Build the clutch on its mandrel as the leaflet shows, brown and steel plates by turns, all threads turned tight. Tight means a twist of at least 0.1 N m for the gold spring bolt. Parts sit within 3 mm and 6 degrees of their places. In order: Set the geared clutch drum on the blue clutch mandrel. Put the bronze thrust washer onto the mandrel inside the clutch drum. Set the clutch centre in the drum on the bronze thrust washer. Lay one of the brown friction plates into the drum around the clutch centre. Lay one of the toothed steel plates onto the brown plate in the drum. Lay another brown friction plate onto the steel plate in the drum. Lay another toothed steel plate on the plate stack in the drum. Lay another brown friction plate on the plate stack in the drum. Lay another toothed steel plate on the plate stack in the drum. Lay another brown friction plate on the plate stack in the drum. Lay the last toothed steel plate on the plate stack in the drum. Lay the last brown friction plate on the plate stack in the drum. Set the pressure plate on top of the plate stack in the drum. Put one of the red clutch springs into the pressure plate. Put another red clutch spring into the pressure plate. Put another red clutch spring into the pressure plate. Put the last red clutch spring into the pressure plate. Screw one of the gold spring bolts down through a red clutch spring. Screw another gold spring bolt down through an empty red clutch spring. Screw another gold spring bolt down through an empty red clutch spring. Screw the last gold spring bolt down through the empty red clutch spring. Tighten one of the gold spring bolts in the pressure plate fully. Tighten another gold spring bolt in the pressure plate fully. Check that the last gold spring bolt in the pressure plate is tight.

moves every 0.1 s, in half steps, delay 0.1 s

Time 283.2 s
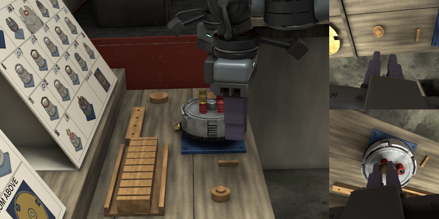C524 R523593482500600500546500411012e594523517 L524590427500600500530500595017e610522408

hold
hold
hold
R500500500500476500500
R500500500500432500500
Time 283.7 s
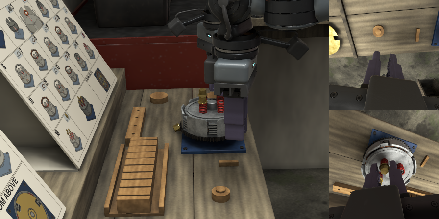C524 R523593481500600500548500412021e594523517 L524590427500600500530500595017e610522408

R499500502500404500500
R499500502500398500500
R501500498498396499500
R501500498498396499500
R500500500500396500500
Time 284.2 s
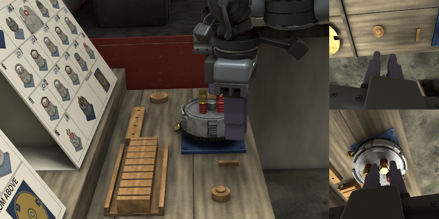C524 R523593481500600500599500485021e595524527 L524590427500600500530500595017e610522408

R499500502500396500500
R500500500498398499500
R500500500498396499500
R500500500500396500500
R500500500500396500500
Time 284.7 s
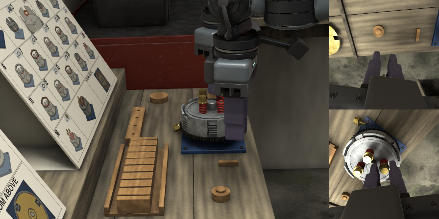C524 R523593482500600500565500576021e596525532 L524590427500600500530500595017e610522408

R500500500498396499500
R500500500498398499500
R500500500500396500500
R500500500500396500500
R500500500500396500500
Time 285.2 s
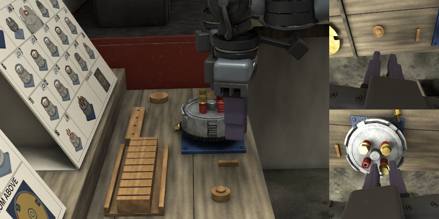C524 R523593482500600500471500596021e595525535 L524590427500600500530500595017e610522408

R500500500500396500500
R500500500500396500500
R501500498500396500500
R500500500501396498500e469498499
R500500500501398498500
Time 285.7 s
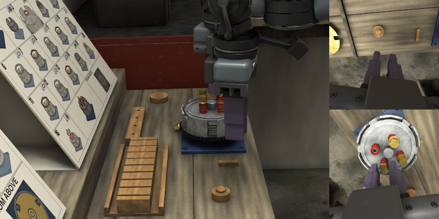C524 R524593482500600500403500526021e591525536 L524590427500600500530500595017e610522408

R498500499500398500500
R501500498500396500500
R500500500500396500500
R500500500501396498500
R499500502501420498500
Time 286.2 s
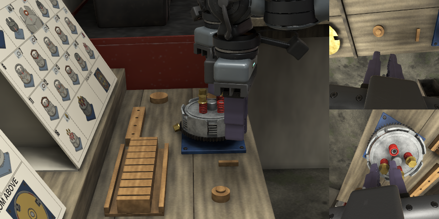C524 R523593482499600500426500432021e581523538 L524590427500600500530500595017e610522408

R500500500500464500500
hold
hold
R498500499499502498479
hold
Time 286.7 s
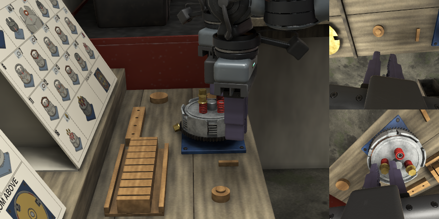C524 R524593482500600500446500416021e575522540 L524590427500600500530500595017e610522408

R500500500500500500500
hold
hold
hold
R500500500500524500500
R500500500500566500500
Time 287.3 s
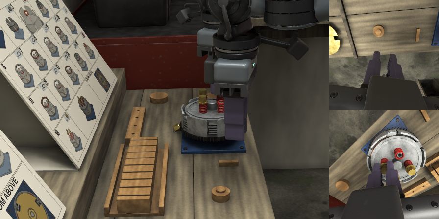C524 R523593482500600500446500416012e575522540 L524590427500600500530500595017e610522408

R500500500500596500500
R500500500500604500500
R500500500500604500500
R500500500500606500500
R500500500500604500500
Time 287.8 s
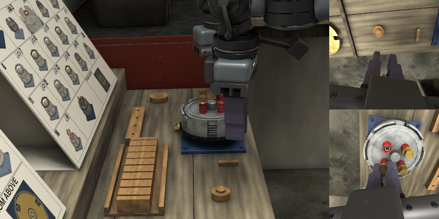C524 R523593482500600500401500483012e586524537 L524590427500600500530500595017e610522408

R501500498500604500500
R501500498500604500500
R500500500498604499500
R500500500498604499500
R498500499500604500500
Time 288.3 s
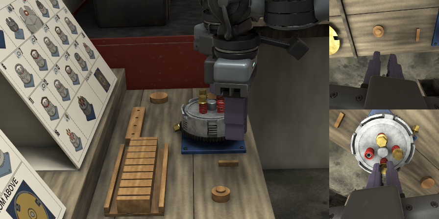C524 R524593482500600500434500575012e593525536 L524590427500600500530500595017e610522408

R498500499500602500500
R498500499500604500500
R500500500500604500500
R500500500499602502500
R500500500499604502500
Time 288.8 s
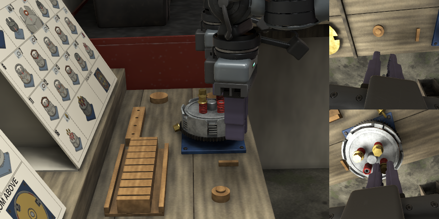C524 R524593481500600500528499596012e596525534 L524590427500600500530500595017e610522408

R498500499500604500500
R498500499498604499500
R500500500499604502500
R500500500500604500500
R499500502500604500500
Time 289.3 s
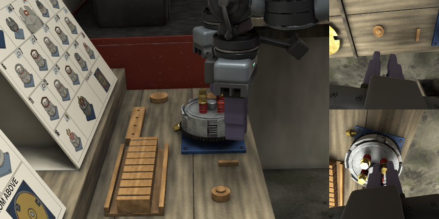C524 R523593481500600500596500528012e596525530 L524590427500600500530500595017e610522408

R500500500500604500500e497498476
R500500500500604500500
R500500500500604500500
R500500500500604500500
R500500500499580502500
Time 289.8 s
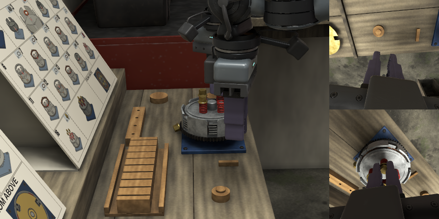C524 R523593481500600500581500441012e594524522 L524590427500600500530500595017e610522408

R500500500499536502500
R500500500498508499500
hold
hold
R502500501500498500510
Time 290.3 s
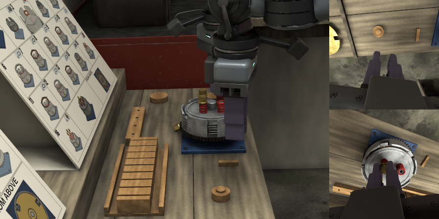C524 R523593482500600500546500411012e594522516 L524590427500600500530500595017e610522408

R500500500500498500509
hold
hold
hold
hold
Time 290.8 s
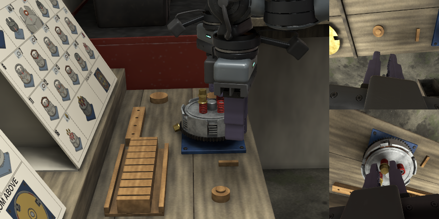C524 R523593482500600500546500411021e594523517 L524590427500600500530500595017e610522408

R500500500500476500500
R500500500500434500500
R499500502500406500500
R500498500500396500500
R500498500498396499500
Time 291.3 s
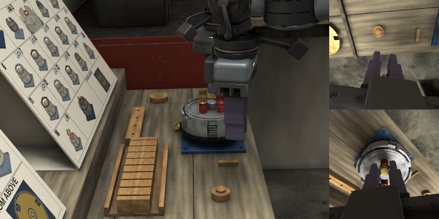C524 R523593482500600501585500447021e594524522 L524590427500600500530500595017e610522408

R500500500498396499500
R500500500500396500500
R500500500500396500500
R500500500498396499500
R500500500498398499500
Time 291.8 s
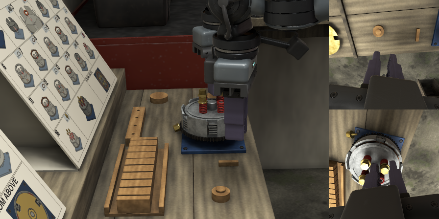C524 R523593482500600501590500545021e595525531 L524590427500600500530500595017e610522408

R500500500498398499500
R500500500500396500500
R501500498500396500500
R500500500500396500500
R500500500498396499500
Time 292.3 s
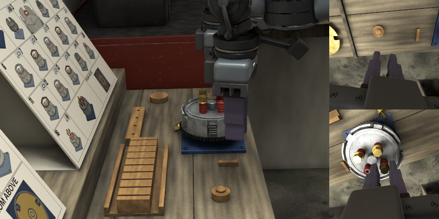C524 R523593481500600500511500599021e595525534 L524590427500600500530500595017e610522408

R500500500498396499500
R500500500500396500500
R500500500500396500500
R500500500500396500500
R500500500500396500500e472500502
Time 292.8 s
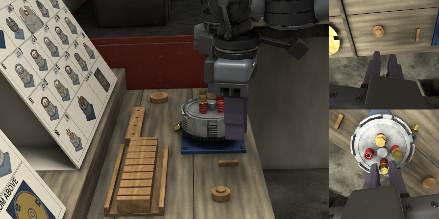C524 R524593482500600500422500562021e593525536 L524590427500600500530500595017e610522408

R500500500501396498500
R498500499501396498500
R501500498500396500500
R500500500500396500500
R500500500500396500500
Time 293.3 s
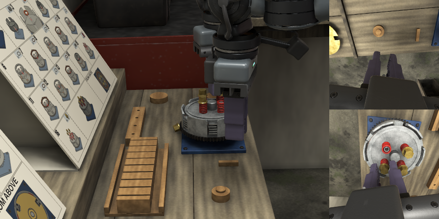C524 R523593482499600500406500466021e585524537 L524590427500600500530500595017e610523408

R500500500500398500500
R501500502501422498500
R500500500501464498500
hold
hold
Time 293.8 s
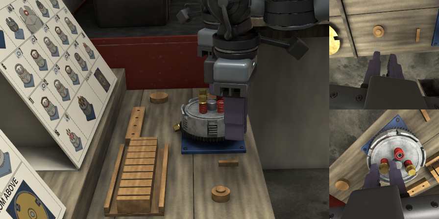C524 R523593482500600500447500415021e575522540 L524590427500600500530500595017e610523408

R500500500500502500479
hold
hold
hold
hold
hold
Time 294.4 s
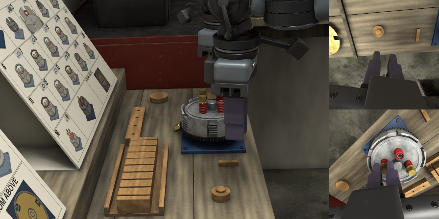C524 R524593482500600500446500416012e575522540 L524590427500600500530500595017e610523408

R500500500500524500500
R500500500500566500500
R500500500500594500500
R500500500498604499500
R500500500498604499500
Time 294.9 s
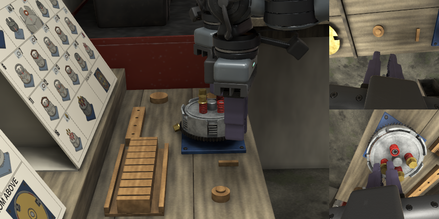C524 R523593481500600501416500446012e581523538 L524590427500600500530500595017e610523408

R500500500500604500500
R500500500500606500500
R500500500500606500500
R500500500500604500500
R500500500500604500500
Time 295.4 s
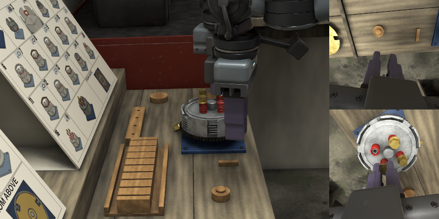C524 R523593481500600500410500543012e590525536 L524590427500600500530500595017e610523408

R500500500498604499500
R500500500498604499500
R500500500500604500500
R500500500500604500500
R500500500500604500500
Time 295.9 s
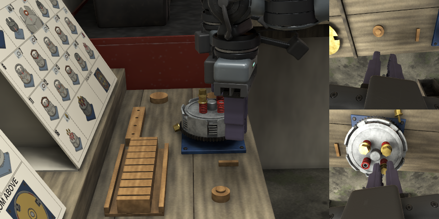C524 R523593482500600500488500599012e595525535 L524590427500600500530500595017e610523408

R500500500500604500500
R500500500500604500500
R500500500500602500500
R500500500500602500500
R500500500499604502500
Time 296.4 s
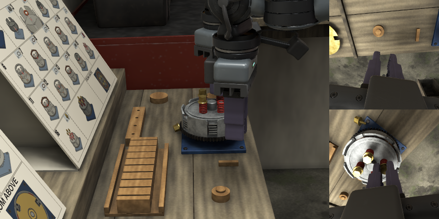C524 R523593482501600500577499563012e596525532 L524590427500600500530500595017e610523408

R500500500499606502500
R500500500500604500500
R500500500498602499500
R500500500500604500500
R500500500500604500500
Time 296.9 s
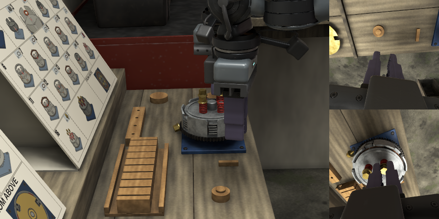C524 R523593482500600500595500469012e595524526 L524590427500600500530500595017e610523408

R498500499500604500500e500492458
R500500500499580502500
R500500500500536500500
R500500500500508500500
hold
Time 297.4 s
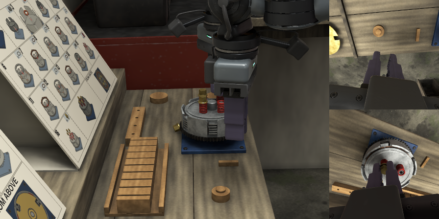C524 R524593482500600500547500411012e594523517 L524590427500600500530500595017e610522408

hold
R500500500500500500510
R500500500500500500509
hold
hold
R500500500500474500500
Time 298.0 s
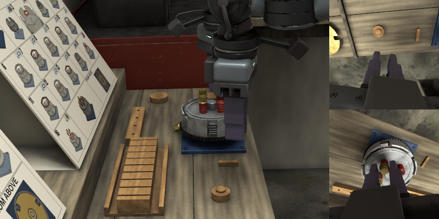C524 R524593482500600500546500411022e594523517 L524590427500600500530500595017e610522408

R498500499500430500500
R498500501500402500500
R500500500498394499500
R500500500498392499500
R502500501500392500500
